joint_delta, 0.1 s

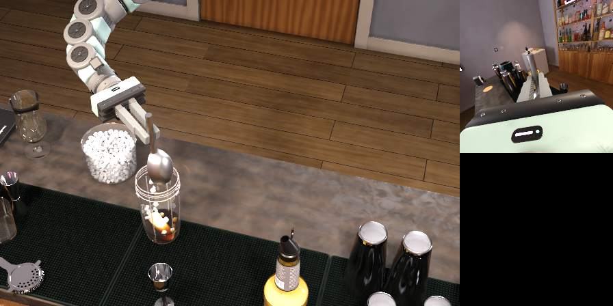R joints -5 28 20 -5 87 -29 -113, 884 -8 322, 61 78 -15, 79 -61 -1, 14. Torso joints 584. Base. Camera 1928 437 1361, -69 -18 -70, -24 97 -1

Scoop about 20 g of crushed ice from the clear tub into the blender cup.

R568486460508558495503486 B500500500
